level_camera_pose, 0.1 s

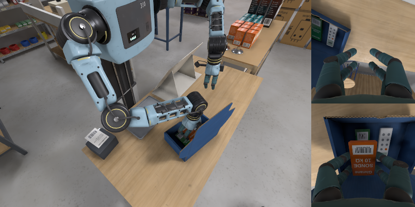R 132 651 384, 0 100 0, 80 1 60, 49, tips 18 -33 130, 19 33 131, -19 33 131, -19 -32 131. L 268 538 610, 9 99 -5, 44 1 90, 28, tips 19 22 131, 19 -22 131, -19 -22 131, -19 22 131. Base. Camera 1566, -4 74 67, 100 6 0
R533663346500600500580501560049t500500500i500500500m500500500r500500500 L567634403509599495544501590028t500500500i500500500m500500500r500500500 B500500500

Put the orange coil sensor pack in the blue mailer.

R533669346499600500580501560035t500510498i500484497m500484497r500516496 Lt500499500i500501499
